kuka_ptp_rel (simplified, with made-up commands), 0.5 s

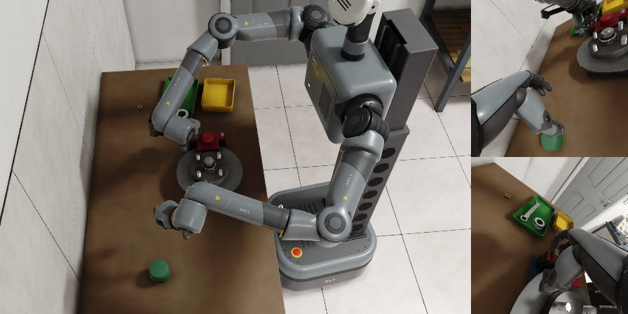R joints 92 28 -102 62 -82 103 -18, 541 -87 93, -1 0 -100, -39 -92 1, 23, tips 17 18 108, 26 73 109, 6 44 75, -13 40 67. L joints 45 62 -35 90 93 -68 -32, 635 259 159, -1 0 -100, -52 86 0, 76, tips 17 -1 123, 28 -92 125, 6 -93 125, -13 -40 66. Torso joints 627. Base. Camera 638 984 1426, -15 -58 -80, -97 23 1

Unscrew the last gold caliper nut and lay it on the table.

R: PTP_REL {A1 0.02, A2 5.71, A3 -0.30, A4 9.20, A5 -0.31, A6 -1.08, A7 3.57}
R: GRIP(23.8)
R: SET_index({index_x -0.5, index_y 1.5, index_z -0.3})
L: PTP_REL {A1 0.04, A2 -0.17, A3 0.00, A4 -0.54, A5 0.16, A6 -0.06, A7 -0.43}
L: GRIP(75.7)
SET_base({forward -0.1, left 0.0, turn_left 0.01})
